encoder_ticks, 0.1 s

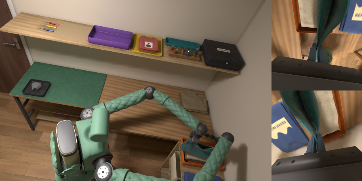R joints 113 40 -106 69 105 -93 -113, 959 -367 256, 5 1 -100, 64 77 4, 6. L joints 111 1 -96 71 109 -92 30, 804 -243 255, 3 1 -100, -63 -77 -3, 7. Torso joints 479. Base. Camera -59 -624 1547, 36 58 -73, 92 -38 15
3337,2500,847,2830,3243,992,765,6,3314,2058,960,2855,3293,1002,2391,7,479,0,0,2048

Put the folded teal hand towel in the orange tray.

3324,2480,840,2789,3203,1007,693,4,3301,2027,955,2806,3290,1019,2418,5,480,0,0,2048
